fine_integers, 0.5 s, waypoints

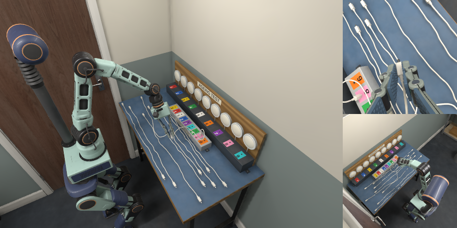R 455 -123 159, 13 -42 -90, -91 31 -28, 11. Base. Camera 117 -855 1024, 32 67 -66, 89 -46 -4
45510,-12265,15932,16508,-24339,6488,1085,0,0,0

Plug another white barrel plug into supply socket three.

53648,5966,19640,16876,-30111,2522,0,-4,-5,0
